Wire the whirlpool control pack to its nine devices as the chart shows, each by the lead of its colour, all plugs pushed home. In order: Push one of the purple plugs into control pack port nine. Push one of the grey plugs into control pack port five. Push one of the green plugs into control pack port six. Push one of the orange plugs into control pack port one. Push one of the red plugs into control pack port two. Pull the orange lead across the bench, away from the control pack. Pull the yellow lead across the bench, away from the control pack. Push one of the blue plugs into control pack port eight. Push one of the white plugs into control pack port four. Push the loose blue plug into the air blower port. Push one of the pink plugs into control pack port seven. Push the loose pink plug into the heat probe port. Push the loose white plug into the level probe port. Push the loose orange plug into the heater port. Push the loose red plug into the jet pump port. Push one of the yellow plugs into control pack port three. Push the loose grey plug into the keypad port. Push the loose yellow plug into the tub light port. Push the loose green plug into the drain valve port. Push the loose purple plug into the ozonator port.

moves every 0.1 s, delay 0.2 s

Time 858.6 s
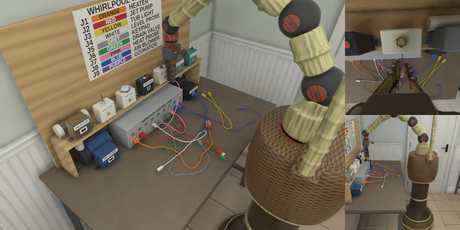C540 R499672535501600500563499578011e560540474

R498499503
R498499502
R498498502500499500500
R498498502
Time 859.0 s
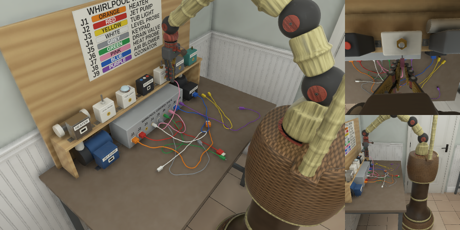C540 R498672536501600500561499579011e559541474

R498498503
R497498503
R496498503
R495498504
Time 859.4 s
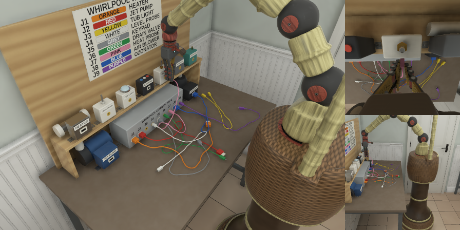C540 R497672537501600500561499579011e558542475

R494498505
R493498506
R492498507
R490498508
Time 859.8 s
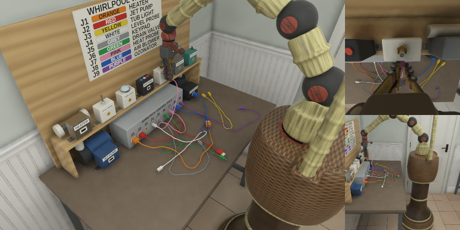C540 R496672538502600499561499579011e557544476

R490498508
hold
R497497504
R501497500
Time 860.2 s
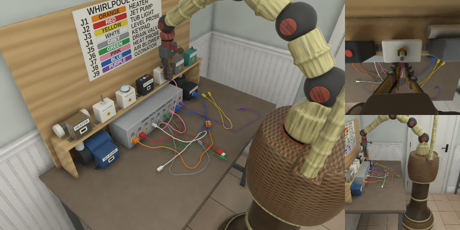C540 R495672539503600499561499579012e556546477

R503497499
R503497498
R503497498
hold
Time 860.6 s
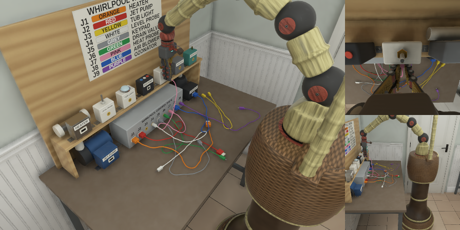C540 R495673539501600500561499580011e557544476

R503497498
hold
R503497498500500500511
hold
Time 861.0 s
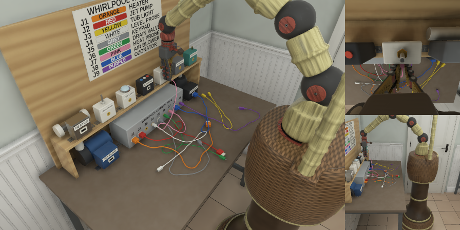C540 R495673539501600500561499579011e557543476

hold
hold
hold
hold
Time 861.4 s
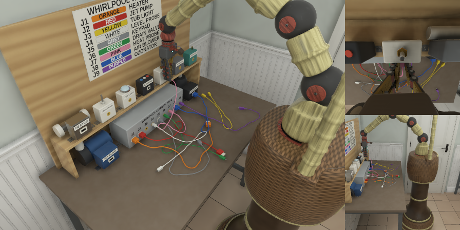C540 R495672538501600500561499579023e558543476

R500498500
R500492500
R502485497
R511483487
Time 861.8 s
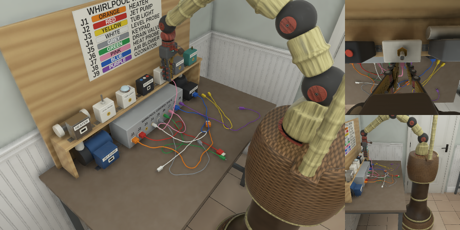C540 R495671538501600500561499579023e558543476

R523486475
R535492462500498500500
R541497454500495500500
R537503448499489500500
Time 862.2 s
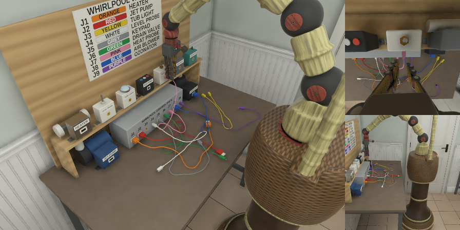C540 R503666530500600501560499580023e564533469

R528509445499484499500
R513517444499480499500
R499523443499477499500
R488527445499474500500
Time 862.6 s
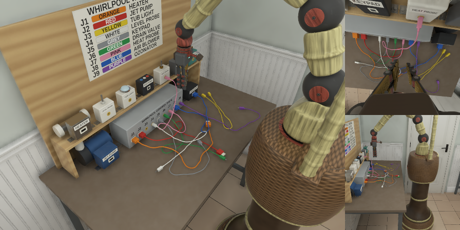C540 R514670507500600501542499591023e569525458

R483528447499473500500
R482528449499472500500
R482528450499472500500
R481528450499472501500
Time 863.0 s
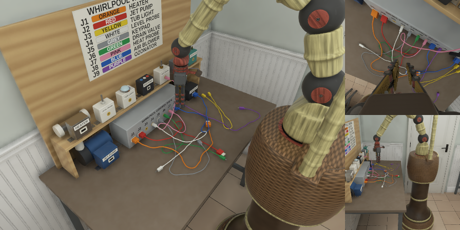C540 R506684483501600501501499600023e561528451

R480527450499472501500
R480528449499472501500
R479528450499473501500
R480529449499475501500
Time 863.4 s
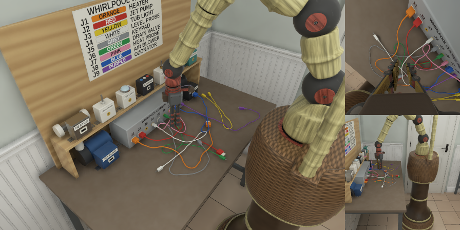C540 R498694465501600501466500594023e550535442

R480529449499477501500
R481528452499480501500
R483528458499484501500
R487527468499490501500
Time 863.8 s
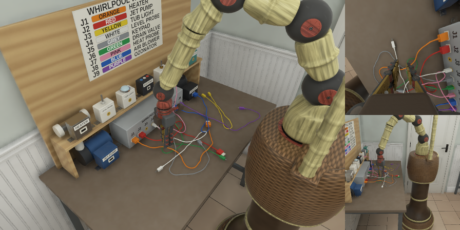C540 R489708442501600501435500576023e539545432

R492526478499494501500
R496520489
R499514497
R500506500
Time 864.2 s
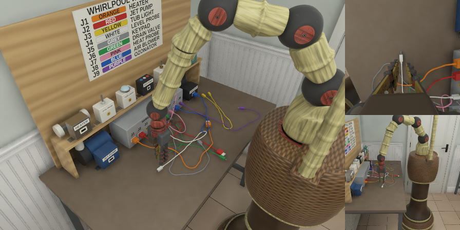C540 R485719434501600500429500571023e532554427

hold
hold
R501498500
R502500500
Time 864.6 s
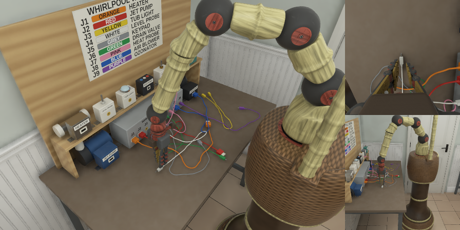C540 R485720434500600500430500571023e531555427

R503505501
R505510501500500501500
R504514501
R503515500
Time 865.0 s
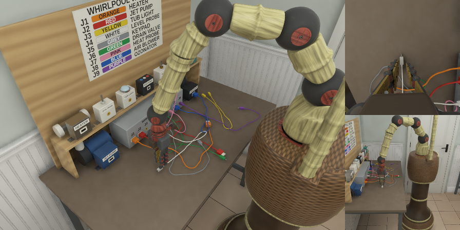C540 R486722434500600500430500571023e531557427

R502514500
R502511500
R501506500
R502503500
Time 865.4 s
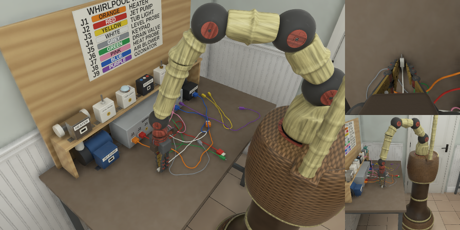C540 R486729434500600500430500571023e528562427

R502502500
hold
hold
R502502500500500500490
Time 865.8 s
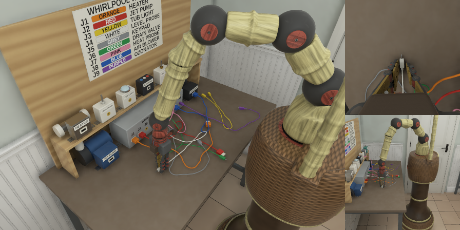C540 R486729434500600500430500571023e528563427

R502502500500500500490
R502502500500500500490
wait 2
R502502500500500500490
R502502500500500500485
hold
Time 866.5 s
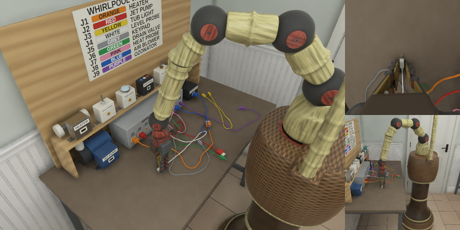C540 R486729434500600500430500571013e528563427

hold
hold
hold
hold
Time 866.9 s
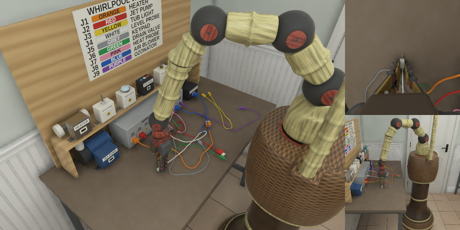C540 R486729434500600500430500571012e528563427

R502497500
R502488500500500501500
R501475501
R500462501
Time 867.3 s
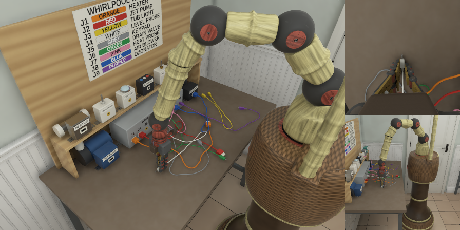C540 R486728434500600500430500571011e529562427

R496453502500507500500
R490449505500518499500
R484450508499528499500
R480453509499533499500
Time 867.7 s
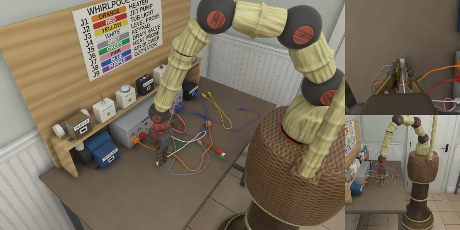C540 R484711435499600500438499578011e535549427

R479456509500536500500
R480457509500538500500
R481459509500537500500
R482462508500535500500
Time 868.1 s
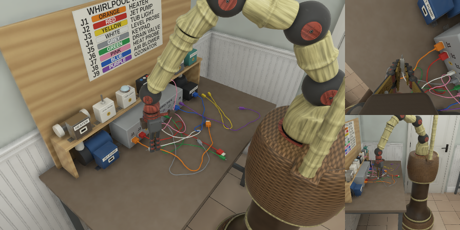C540 R477696438499600500476500597011e540540427

R485471506500527499500
R491482504500516500500
R497491502500507500500
hold
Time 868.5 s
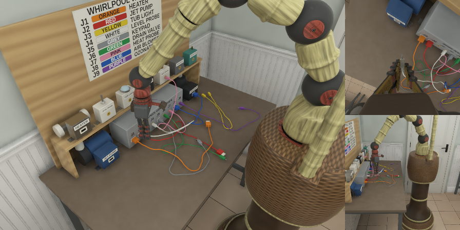C540 R469682441500600500520500598011e542536428

hold
hold
Re491502503
hold
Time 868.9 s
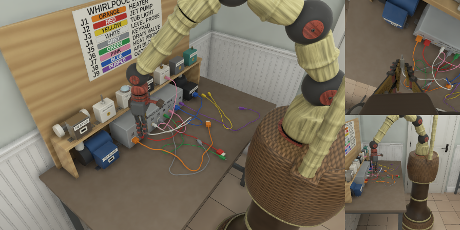C540 R469681442500600500523500597011e542536428

hold
hold
R497493502499506500500
R492487505499512500500
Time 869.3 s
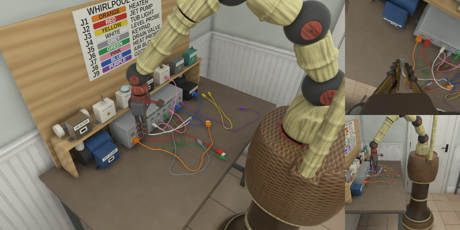C540 R469682442500600500523500597011e542535428

R486480507499517500500
R482478508500521500500
R473478511500524500500
R465481514500523500500
